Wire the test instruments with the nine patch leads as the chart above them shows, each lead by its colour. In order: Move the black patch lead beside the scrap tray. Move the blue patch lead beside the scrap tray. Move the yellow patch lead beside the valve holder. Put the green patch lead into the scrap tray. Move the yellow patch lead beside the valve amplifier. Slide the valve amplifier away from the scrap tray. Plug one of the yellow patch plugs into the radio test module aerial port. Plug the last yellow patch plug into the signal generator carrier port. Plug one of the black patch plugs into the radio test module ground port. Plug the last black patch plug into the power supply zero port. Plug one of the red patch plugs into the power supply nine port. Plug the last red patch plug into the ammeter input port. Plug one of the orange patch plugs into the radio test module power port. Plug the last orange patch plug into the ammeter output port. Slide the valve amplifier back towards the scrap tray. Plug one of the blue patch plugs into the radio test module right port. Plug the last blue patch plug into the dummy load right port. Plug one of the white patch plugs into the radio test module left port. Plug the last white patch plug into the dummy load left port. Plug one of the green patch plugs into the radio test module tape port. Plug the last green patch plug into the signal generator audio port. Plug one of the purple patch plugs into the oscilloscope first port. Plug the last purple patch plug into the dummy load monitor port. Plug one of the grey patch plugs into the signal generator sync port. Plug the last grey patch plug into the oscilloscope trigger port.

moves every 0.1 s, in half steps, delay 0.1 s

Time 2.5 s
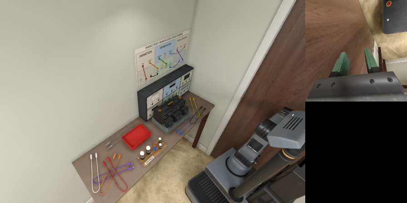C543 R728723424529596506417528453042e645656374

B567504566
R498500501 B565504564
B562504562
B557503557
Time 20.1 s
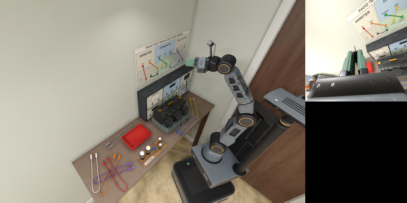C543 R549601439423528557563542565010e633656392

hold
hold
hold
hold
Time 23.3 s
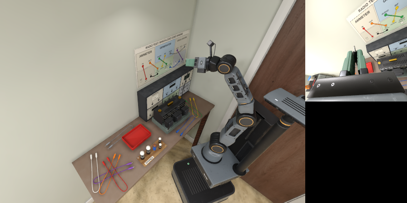C543 R549601439423528557563542565010e633656392

hold
hold
hold
hold
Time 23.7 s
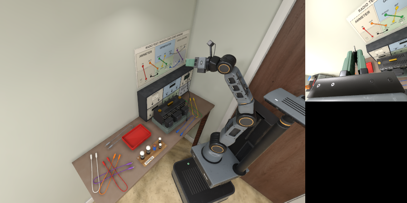C543 R549601439423528557563542565010e633656392

hold
hold
hold
hold
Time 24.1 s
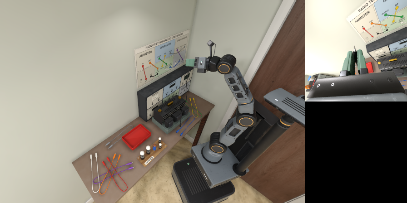C543 R549601439423528557563542565010e633656392

hold
hold
hold
hold
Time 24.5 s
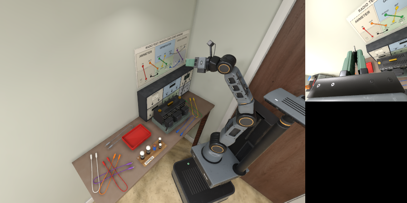C543 R549601439423528557563542565010e633656392

hold
hold
hold
hold
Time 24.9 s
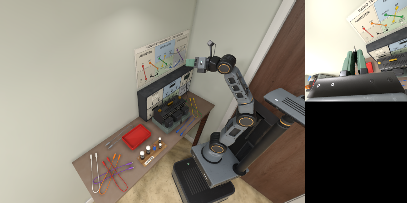C543 R549601439423528557563542565010e633656392

hold
hold
hold
hold
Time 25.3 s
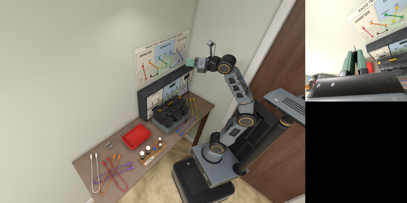C543 R549601439423528557563542565010e633656392

hold
hold
hold
hold
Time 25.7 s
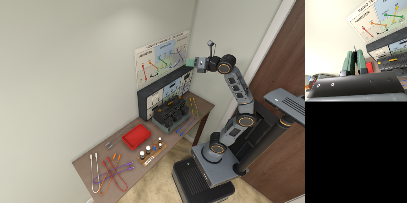C543 R549601439423528557563542565010e633656392

hold
hold
hold
hold
